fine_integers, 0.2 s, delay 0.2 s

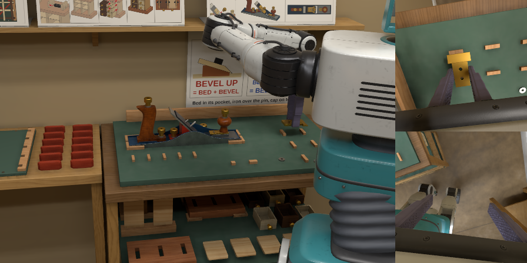R 270 -200 302, 0 0 -100, 0 -100 0, 128. L 490 221 68, 0 0 -100, -89 -46 0, 34. Base. Camera -977 162 682, 88 23 -42, 27 -96 4
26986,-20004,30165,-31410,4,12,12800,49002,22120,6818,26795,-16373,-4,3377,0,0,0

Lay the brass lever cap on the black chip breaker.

26941,-20001,30181,-31411,5,2,12800,41534,25846,8335,27719,-16986,-2657,2368,4,5,0
